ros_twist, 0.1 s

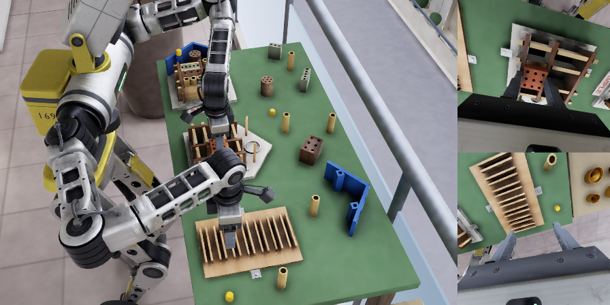R 413 -330 171, 0 0 -100, 20 -98 0, 76. L 353 -2 99, 0 0 -100, -29 96 0, 44. Base. Camera 487 -951 1112, -7 67 -74, 100 9 -2

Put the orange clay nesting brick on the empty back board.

right_twist: {linear: {x: 0.000, y: 0.000, z: 0.000}, angular: {x: 0.00, y: 0.00, z: 0.00}}
right_gripper: {position: 0.076}
left_twist: {linear: {x: -0.001, y: 0.007, z: -0.039}, angular: {x: 0.00, y: 0.00, z: 0.00}}
left_gripper: {position: 0.034}
cmd_vel: {linear: {x: 0.000, y: 0.000}, angular: {z: 0.00}}
